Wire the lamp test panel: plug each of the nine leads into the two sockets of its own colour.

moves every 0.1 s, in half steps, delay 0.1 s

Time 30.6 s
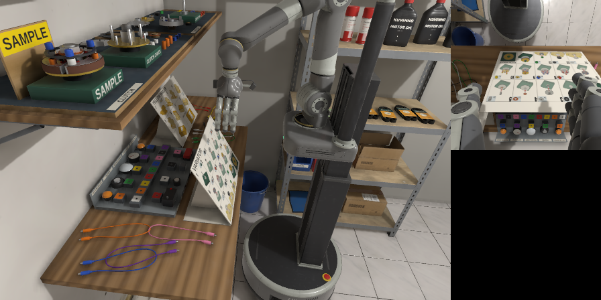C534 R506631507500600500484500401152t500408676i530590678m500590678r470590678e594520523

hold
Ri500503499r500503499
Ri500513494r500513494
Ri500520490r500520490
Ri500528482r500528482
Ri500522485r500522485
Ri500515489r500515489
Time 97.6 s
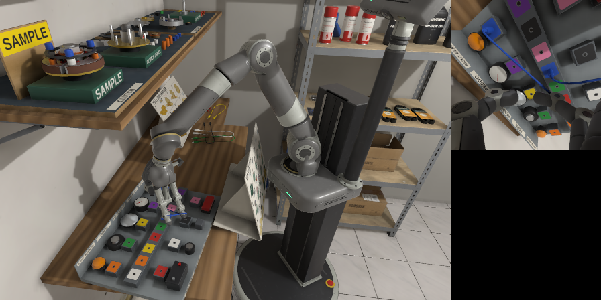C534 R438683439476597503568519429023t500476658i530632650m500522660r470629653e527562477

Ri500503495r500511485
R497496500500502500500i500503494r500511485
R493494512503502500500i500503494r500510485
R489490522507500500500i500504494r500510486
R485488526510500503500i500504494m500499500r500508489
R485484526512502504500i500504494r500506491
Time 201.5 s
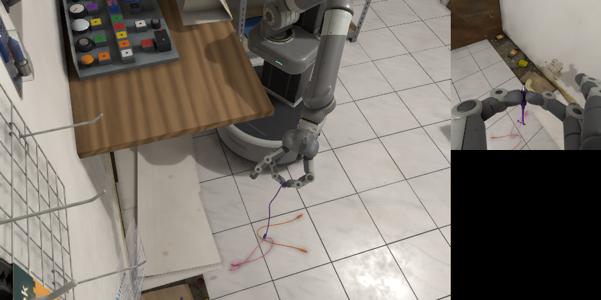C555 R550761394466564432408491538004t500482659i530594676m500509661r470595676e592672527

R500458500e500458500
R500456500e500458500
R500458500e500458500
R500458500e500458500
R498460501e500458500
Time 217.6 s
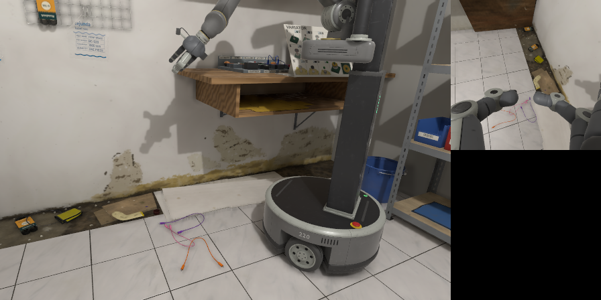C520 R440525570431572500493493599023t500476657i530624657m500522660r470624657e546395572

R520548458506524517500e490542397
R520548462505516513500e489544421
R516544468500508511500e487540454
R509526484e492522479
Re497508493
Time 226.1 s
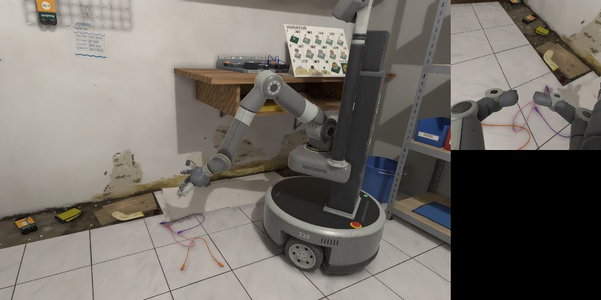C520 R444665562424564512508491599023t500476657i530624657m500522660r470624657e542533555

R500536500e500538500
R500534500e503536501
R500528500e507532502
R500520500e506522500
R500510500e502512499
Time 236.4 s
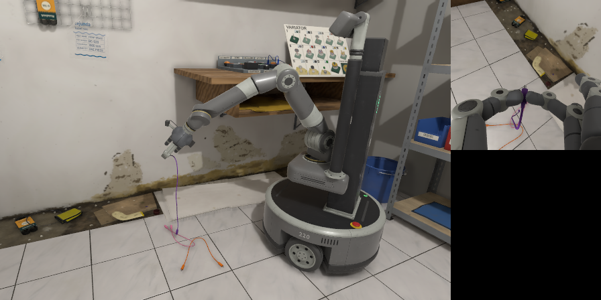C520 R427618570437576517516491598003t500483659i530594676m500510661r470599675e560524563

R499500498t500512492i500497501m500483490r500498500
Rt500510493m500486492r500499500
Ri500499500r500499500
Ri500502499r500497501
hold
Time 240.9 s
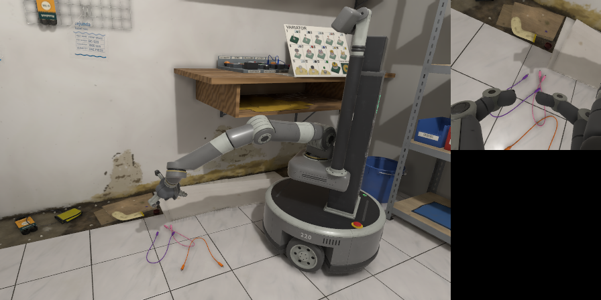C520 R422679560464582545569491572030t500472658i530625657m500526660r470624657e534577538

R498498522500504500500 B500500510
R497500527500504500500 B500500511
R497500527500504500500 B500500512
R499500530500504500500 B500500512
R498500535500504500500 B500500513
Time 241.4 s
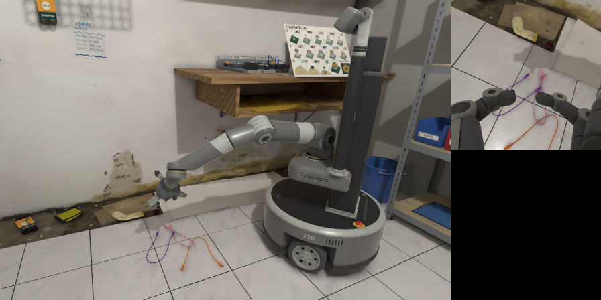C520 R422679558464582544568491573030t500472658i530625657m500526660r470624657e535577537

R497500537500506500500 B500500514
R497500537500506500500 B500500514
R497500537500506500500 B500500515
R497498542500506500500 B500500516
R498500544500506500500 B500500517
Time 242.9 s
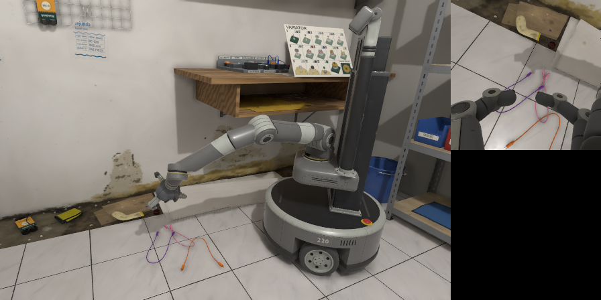C520 R423679554462582544567491574030t500472658i530625657m500526660r470624657e535575532

R495500564500510500500 B500500523
R495498564500510500500 B500500523
R495498564500508500500e482494531 B500500523
R493500567500510500500 B500500524
R495500566500510500500 B500500524
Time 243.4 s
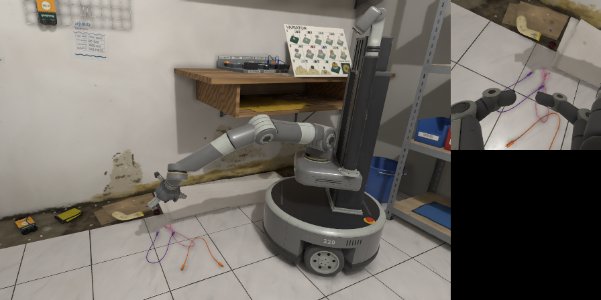C520 R422679554462582543567492574030t500472658i530625657m500526660r470624657e535575531

R495500566502508499500 B500500524
R493498571500510500500 B500500524
R494500569500510500500 B500500525
R494498569500510500500 B500500525
R494500569500510500500 B500500525
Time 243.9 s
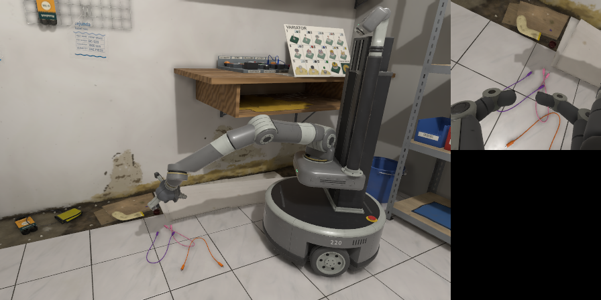C520 R423679553462582543566491574030t500472658i530625657m500526660r470624657e535575528

R491500572500510500500 B500500524
R493500571500510500500 B500500524
R493498571500510500500 B500500525
R494498569500508500500 B500500525
R493500567500508500500 B500500524
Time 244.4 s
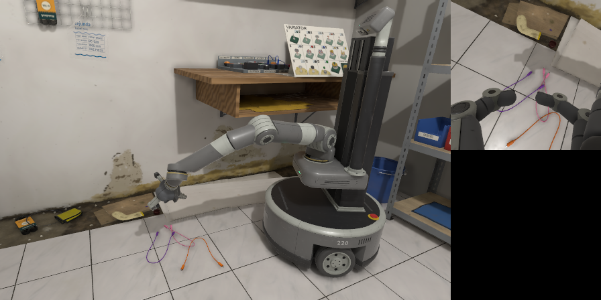C520 R423679553462582543566491574030t500472658i530625657m500526660r470624657e535575527

R493500571500510500500 B500500524
R493500571500510500500 B500500524
R494500569500510500500 B500500524
R494500569500510500500e482498531 B500500524
R494500569500510500500e482496532 B500500523
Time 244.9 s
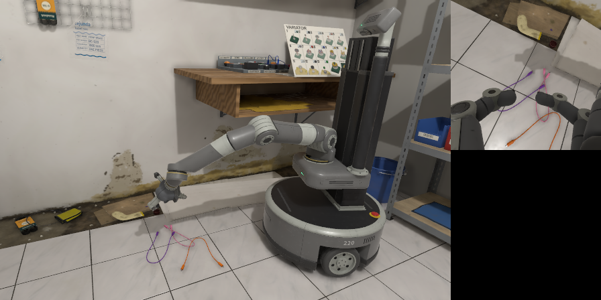C520 R423679553462582543566491574030t500472658i530625657m500526660r470624657e535574526

R494498569501510502500e483498528 B500500523
R493500567500510500500 B500500522
R495500564500508500500 B500500522
R495500566502508499500 B500500522
R494498562500508500500 B500500522
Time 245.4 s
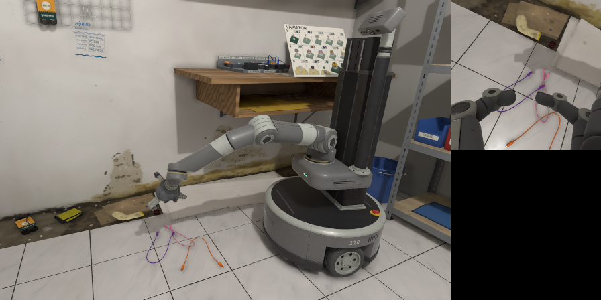C520 R423679554462582543566491574030t500472658i530625657m500526660r470624657e535574526

R493498560500510500500 B500500520
R494500562500510500500 B500500520
R495502560500508500500 B500500520
R495500560500508500500 B500500519
R495498555500508500500 B500500518
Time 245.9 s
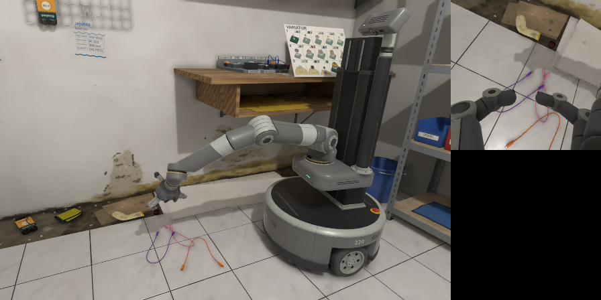C520 R423679554463582544567491574030t500472658i530625657m500526660r470624657e535574525

R495498555500508500500 B500500518
R494500552500506500500 B500500517
R494500552501506502500 B500500516
R495500549501506502500 B500500515
R496500546500508500500 B500500515
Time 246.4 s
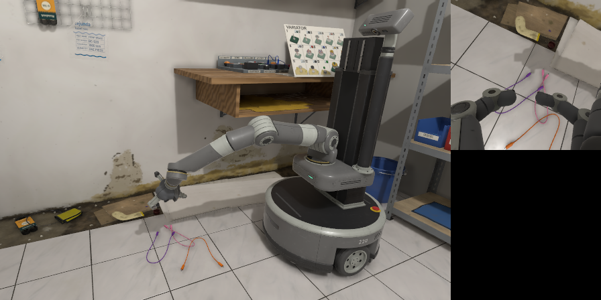C520 R422679556462582544567492574030t500472658i530625657m500526660r470624657e535575524

R498500544 B500500515
R496500540500506500500 B500500514
R496500540500506500500 B500500512
R496500540500506500500 B500500511
R498498539500506500500 B500500511
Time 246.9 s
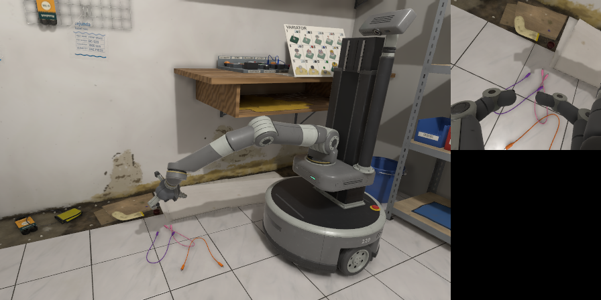C520 R422679557463582544568491573030t500472658i530625657m500526660r470624657e535575524

R498500533502504499500 B500500510
R496500529502504499500 B500500509
R498500529500504500500e488496520 B500500509
R498500529e492492518 B500500508
R499500524500502500500 B500500506
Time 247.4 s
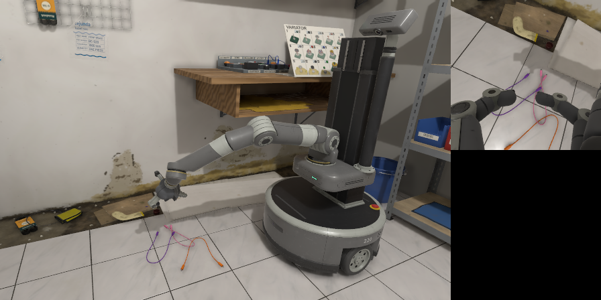C520 R422679558463582544568491573030t500472658i530625657m500526660r470624657e534575525

R498500522500504500500 B500500505
R497498520 B500500505
R499500515500502500500 B500500504
R500500511500502500500 B500500503
R500500511500502500500
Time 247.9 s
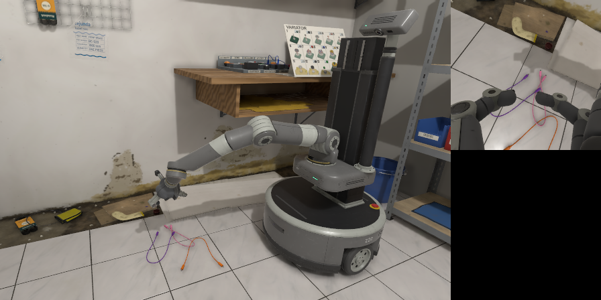C520 R422679560464582545569491572030t500472658i530625657m500526660r470624657e534575525

R500500511500502500500
R501500513500502500500
R501500513 B501500500
R504500509 B503500500
R508500503 B504500500
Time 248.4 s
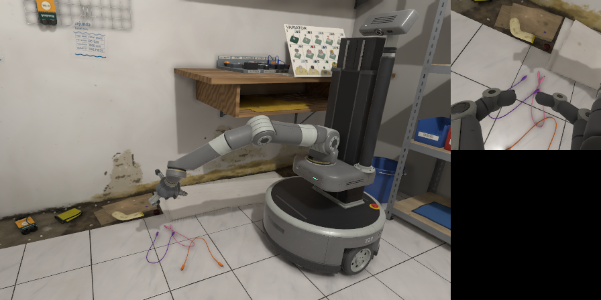C520 R422679562464582545569491572030t500472658i530625657m500526660r470624657e533574526

R510498503 B505500500
R510498505 B506500500
R513500506 B507500500
R515500505 B508500500
R517500506 B510500500
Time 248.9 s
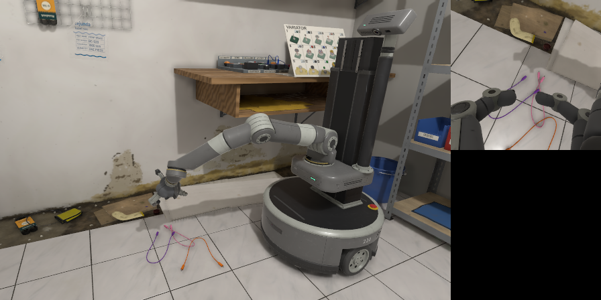C520 R422679562464582545569491572030t500472658i530625657m500526660r470624657e532572524

R518500508 B511500500
R519500510 B511500500
R521500511 B512500500
R523500510 B513500500
R523498510 B513500500
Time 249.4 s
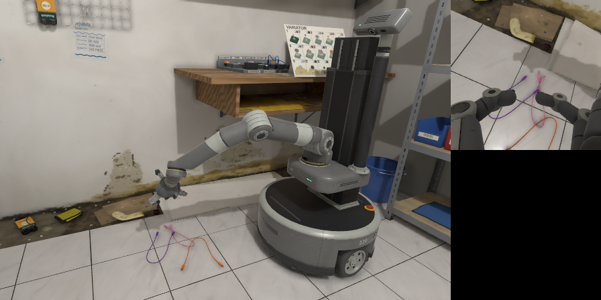C520 R422679562464582545569491572030t500472658i530625657m500526660r470624657e528567519

R526498512 B514500500
R528500513 B515500500
R527500513 B516500500
R527500513 B516500500
R528500513 B516500500
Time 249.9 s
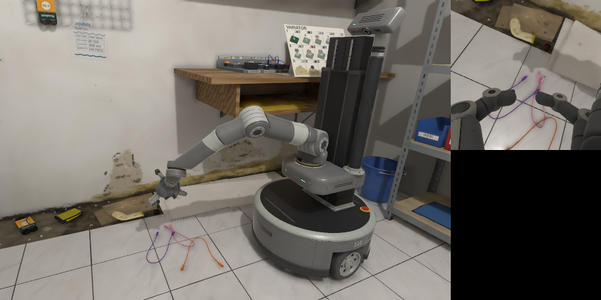C520 R421679562464582545569491572030t500472658i530625657m500526660r470624657e524563515

R530500512 B516500500
R530500512 B516500500
R529500515 B516500500
R529498515 B517500500
R530500512 B517500500
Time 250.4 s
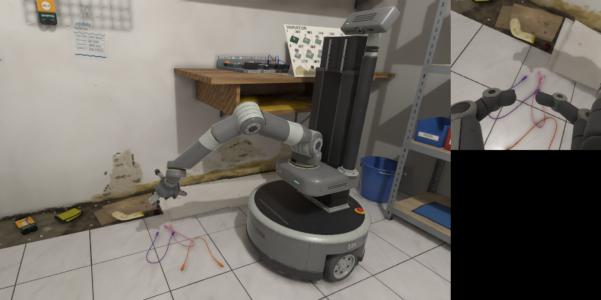C520 R421679562464582545569491572030t500472658i530625657m500526660r470624657e518558508

R528502513 B516500500
R529500515 B516500500
R528498513 B516500500
R526500512 B515500500
R527500513 B514500500
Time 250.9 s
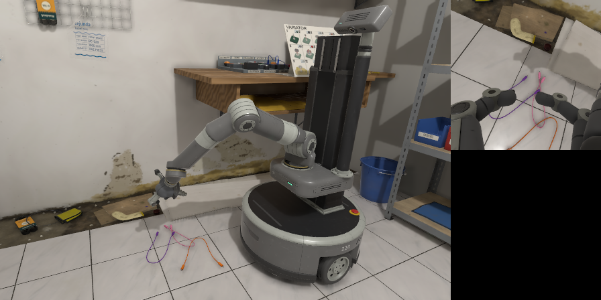C520 R421679562464582545569491572030t500472658i530625657m500526660r470624657e513554504

R526500512 B514500500
R523500510 B514500500
R521500511 B513500500
R521500511 B512500500
R520500507 B511500500
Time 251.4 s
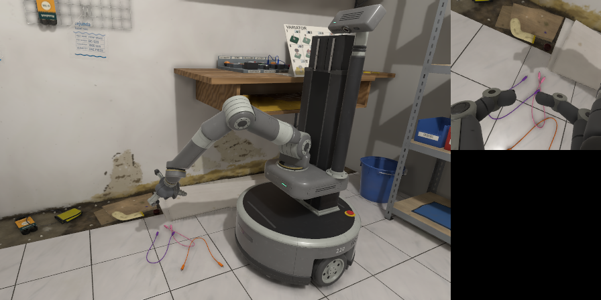C520 R421679562464582545569491572030t500472658i530625657m500526660r470624657e508551500

R518500508 B510500500
R516498507 B509500500
R515500505 B508500500
R512500504 B507500501
R510500505 B506500501
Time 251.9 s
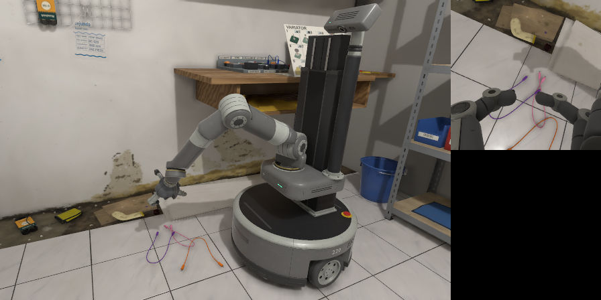C520 R421679561464582545569491572030t500472658i530625657m500526660r470624657e505550498

R508500505 B505500500
R506500504 B503500500
B502500500
R503500501
R505500502
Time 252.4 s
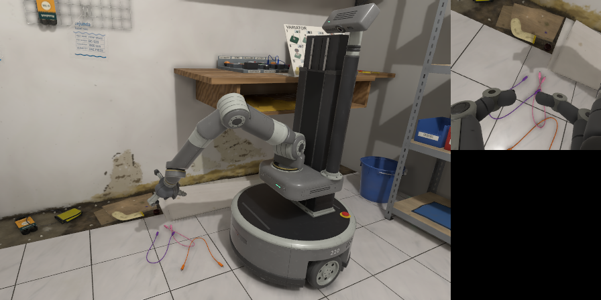C520 R421679561464582545569491572030t500472658i530625657m500526660r470624657e504549497

R506498504 B500500499
R505500502 B500500498
R502500499 B500500497
R500500496 B500500496
R500500496 B500500495
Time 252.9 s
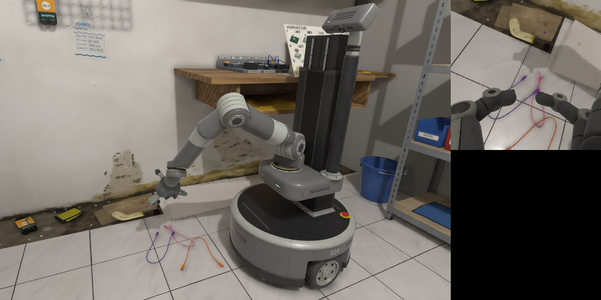C520 R422679562464582545570491571030t500472658i530625657m500526660r470624657e504549497

R500500494 B500500494
R499500492500498500500 B500500493
R499500487 B500500493
R501500485500496500500 B500500492
R500500483 B500500491
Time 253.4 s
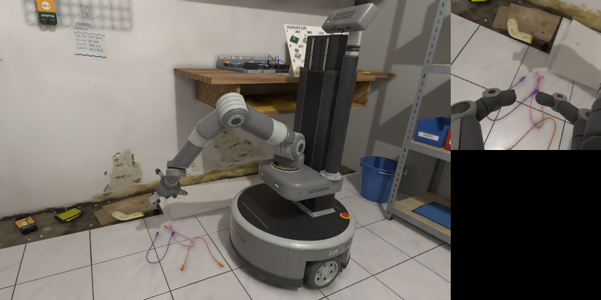C520 R422679564465582546570491571030t500472658i530625657m500526660r470624657e503549498

R499500481500498500500 B500500490
R498500479500496500500 B500500490
R498500479500496500500 B500500489
R498500477500496500500e506494498 B500500488
R499500475500496500500e507494495 B500500487
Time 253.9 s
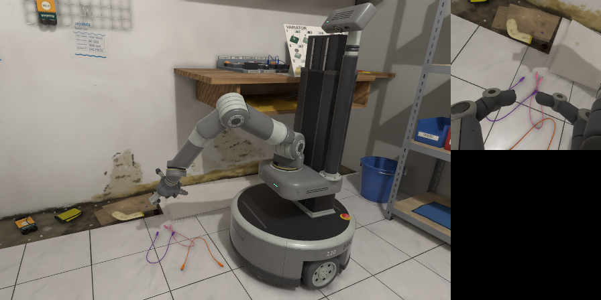C520 R422679565465582546571491570030t500472658i530625657m500526660r470624657e503549498

R499500475500496500500e509498490 B500500486
R500500472500494500500e510500488 B500500486
R499500470500494500500e512498487 B500500485
R499498468500494500500e511500485 B500500484
R498500467500494500500e511500485 B500500484
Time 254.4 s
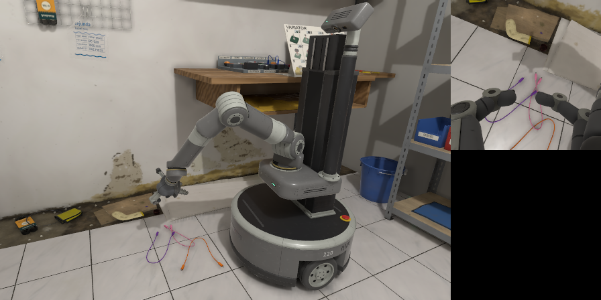C520 R422679566465582546571491570030t500472658i530625657m500526660r470624657e503549500

R497500465498494501500e513500484 B500500483
R497500465498494501500e513500484 B500500482
R499500464500494500500e513500484 B500500482
R498500460500492500500 B500500482
R498500460500492500500 B500500481
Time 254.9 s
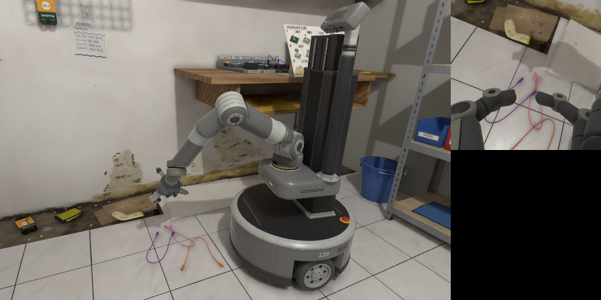C520 R422679567465582546572491569030t500472658i530625657m500526660r470624657e502549501

R498500460500492500500 B500500479
R497500458500492500500 B500500479
R498500456500492500500 B500500479
R497500454500492500500 B500500479
R497500454500492500500 B500500478
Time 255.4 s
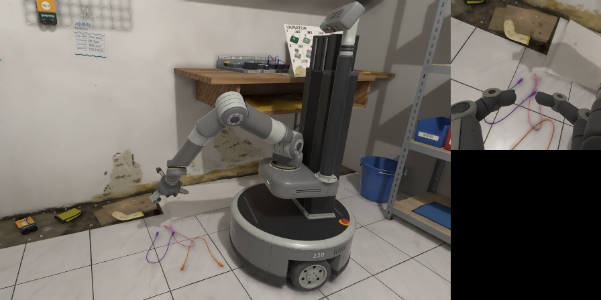C520 R422679568466582546572491569030t500472658i530625657m500526660r470624657e503549502

R497500452500492500500 B500500478
R497500452500492500500 B500500478
R498500451500490500500 B500500477
R498500451500490500500 B500500476
R496500450500492500500 B500500476
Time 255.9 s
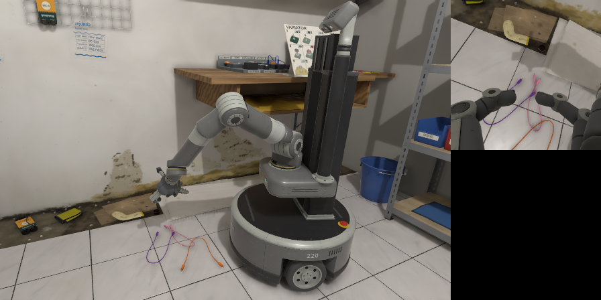C520 R422679568466581547572491569030t500472658i530625657m500526660r470624657e503549502

R497500448500492500500 B500500476
R497500448500490500500 B500500476
R497500448499490498500 B500500476
R496500446497490499500 B500500476
R496500446498490501500 B500500476
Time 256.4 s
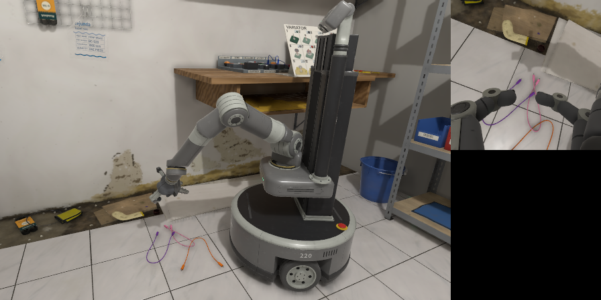C520 R422679569466582547572491568030t500472658i530625657m500526660r470624657e503549503

R497500448500490500500 B500500475
R497500448500490500500 B500500475
R497500448500490500500 B500500475
R498500445500490500500e520496479 B500500476
R498500445500490500500e518496480 B500500475
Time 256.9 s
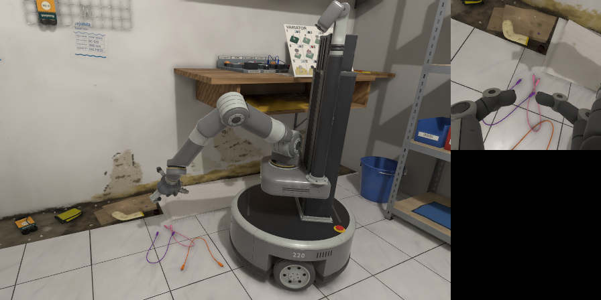C520 R422679569466582547572491569030t500472658i530625657m500526660r470624657e504549504

R496500446500492500500 B500500475
R496500446500490500500 B500500475
R496500446500490500500 B500500476
R496500446500490500500 B500500476
R496500446500490500500 B500500476
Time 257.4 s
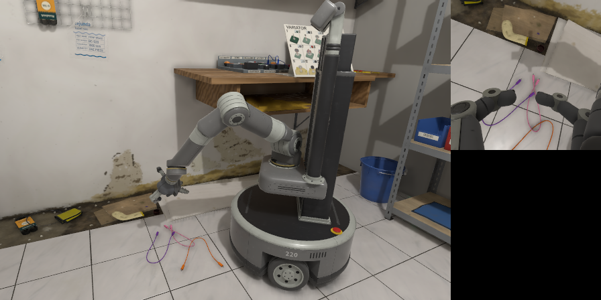C520 R422679569466582547573491568030t500472658i530625657m500526660r470624657e504550505

R496498446500490500500 B500500476
R497500448500490500500 B500500477
R497500448498490501500 B500500477
R497500448498492501500 B500500477
R498500449500492500500 B500500477
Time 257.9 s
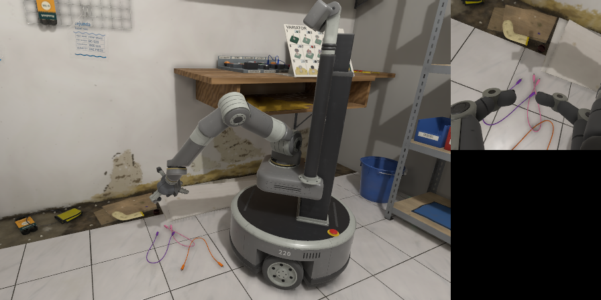C520 R422679569466582547572491568030t500472658i530625657m500526660r470624657e505550505

R498500449500490500500 B500500478
R496500450500490500500 B500500478
R496500450500492500500 B500500479
R497500452500492500500e515496488 B500500479
R497498452500492500500e515494490 B500500479
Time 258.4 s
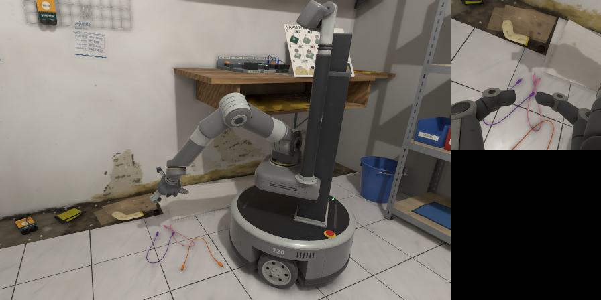C520 R422679568466581547573491568030t500472658i530625657m500526660r470624657e506550505

R497500454500492500500e515498484 B500500480
R497500454500490500500e516500481 B500500481
R497500454500492500500e516500481 B500500481
R499500458500492500500e515500484 B500500482
R497500458498492501500e515500484 B500500483
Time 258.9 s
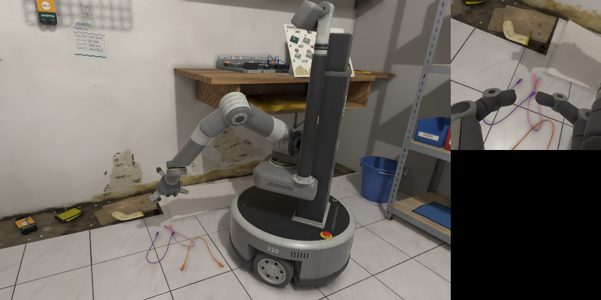C520 R422679568466581547572491569030t500472658i530625657m500526660r470624657e506550507

R498500460498492501500 B500500483
R498500462500494500500 B500500483
R499500464500494500500 B500500484
R496500463499494498500 B500500485
R497500465499494498500 B500500486
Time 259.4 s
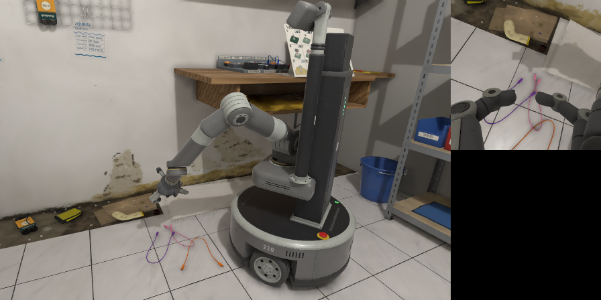C520 R422679567466582546572491569030t500472658i530625657m500526660r470624657e507550507

R498500467500494500500 B500500487
R499500468500494500500 B500500487
R499500470500494500500 B500500488
R497500471500494500500 B500500489
R498500473500494500500 B500500490
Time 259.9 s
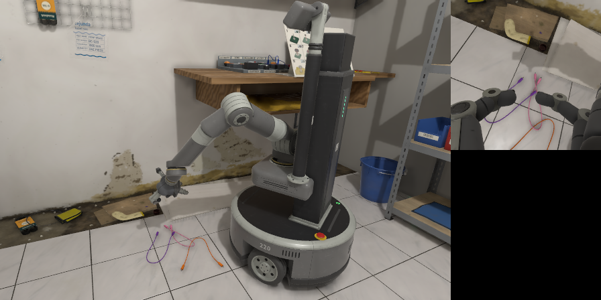C520 R422679566466582546571491569030t500472658i530625657m500526660r470624657e508550508

R500500477 B500500490
R500498477500496500500 B500500491
R498498479500496500500 B500500492
R499500481500496500500 B500500493
R499500481 B500500494
